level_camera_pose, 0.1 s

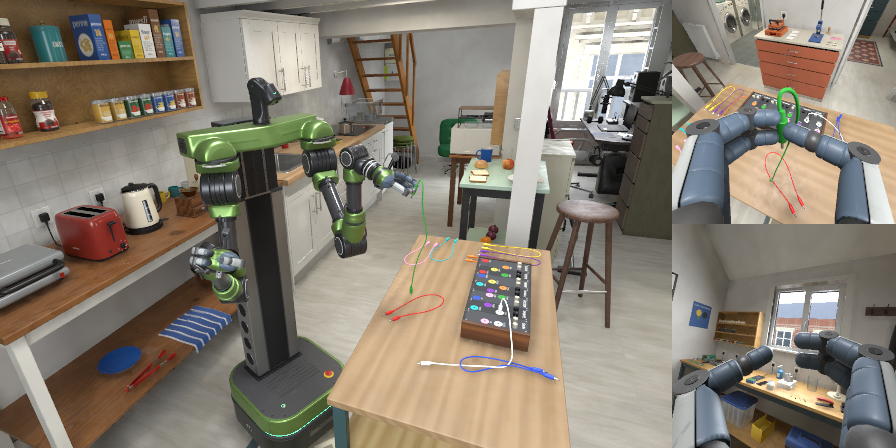R -310 426 833, 9 -51 -86, -97 -22 3, 21, tips 0 -19 129, 12 18 131, -12 18 131. L 239 421 1236, 90 43 -4, -8 9 -99, 2, tips 0 8 125, 12 -11 130, -12 -11 130. Base. Camera 877, -2 39 92, 100 5 0
R422607458509449414403478503021t500500500i500500500m500500500 L560605559590543496492509401002t500500500i500500500m500500500 B500500500

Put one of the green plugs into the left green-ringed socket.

Rt500499500 L572611571589545491485510402000t500482485i500517489m500518488
